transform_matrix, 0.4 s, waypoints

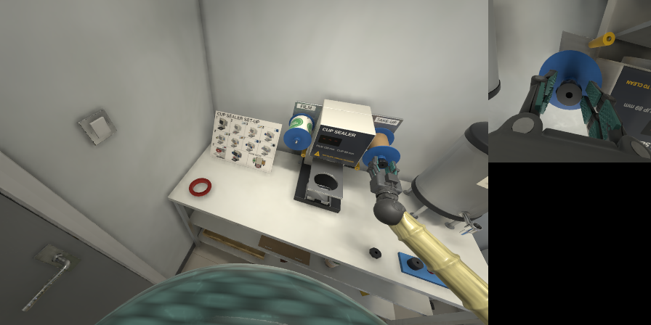R 686 -527 298, 95 -31 0, 31 95 6, 54. Base. Camera 131 5 842, 70 5 -72, 7 -100 0
matrix: 0.020 0.312 0.950 0.686 0.057 0.948 -0.312 -0.527 -0.998 0.060 0.001 0.298; gripper: 0.054
base: 0.000 0.000 0.000

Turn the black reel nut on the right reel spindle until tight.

matrix: -0.155 0.271 0.950 0.686 -0.461 0.831 -0.312 -0.527 -0.874 -0.487 -0.004 0.299; gripper: 0.035
